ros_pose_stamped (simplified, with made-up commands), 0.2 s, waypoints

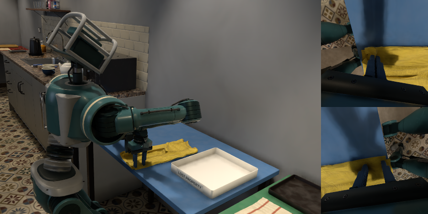R 292 -74 816, 0 1 -100, -100 6 0, 35. L 299 49 832, 0 1 -100, 94 -35 -1, 2. Base. Camera -388 -1090 1507, 58 75 -31, 80 -60 5
right_pose: {position: {x: 0.2918, y: -0.0741, z: 0.8165}, orientation: {x: -0.687, y: 0.727, z: 0.005, w: 0.003}}
right_gripper: {position: 0.0353}
left_pose: {position: {x: 0.2987, y: 0.0492, z: 0.8323}, orientation: {x: -0.821, y: -0.571, z: -0.002, w: 0.006}}
left_gripper: {position: 0.0021}
base: {forward: 0.0000, left: 0.0000, turn_left: 0.000}

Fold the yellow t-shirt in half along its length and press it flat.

right_pose: {position: {x: 0.2917, y: -0.0742, z: 0.8147}, orientation: {x: -0.687, y: 0.727, z: 0.005, w: 0.003}}
left_pose: {position: {x: 0.2989, y: 0.0487, z: 0.8325}, orientation: {x: -0.821, y: -0.571, z: 0.003, w: 0.008}}
left_gripper: {position: 0.0012}
base: {forward: -0.0001, left: 0.0004, turn_left: 0.000}
